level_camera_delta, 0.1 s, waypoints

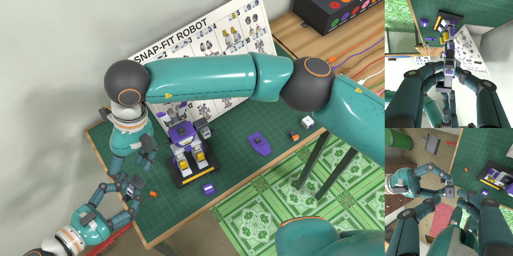R -197 622 245, -20 95 -24, 58 32 75, 30, tips 0 -24 145, 12 23 147, -12 23 147. L -227 704 224, 60 35 72, -74 -11 67, 15, tips 0 18 145, 12 -15 147, -12 -14 147. Base. Camera 898, -11 88 47, 99 12 0

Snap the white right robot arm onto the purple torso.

R500528492499501500500t500500500i500500500m500500500 L500500500500500500486t500487495i500511496m500510496 B500500500
